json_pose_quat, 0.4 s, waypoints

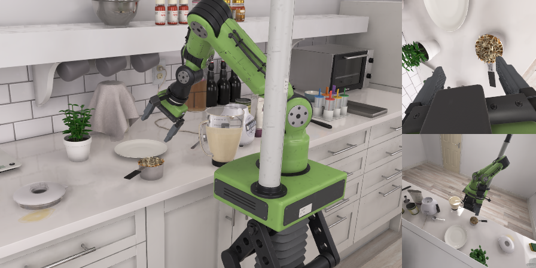R 416 153 173, 53 16 -83, -78 -30 -56, 94. Camera -665 902 596, 72 -62 -32, -65 -76 2
{"arm": {"position": [0.416, 0.153, 0.173], "rotation": [0.227, -0.786, 0.546, -0.182], "gripper": 0.094}}

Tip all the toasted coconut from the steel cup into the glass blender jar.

{"arm": {"position": [0.418, 0.182, 0.117], "rotation": [0.095, -0.863, 0.402, -0.292]}}
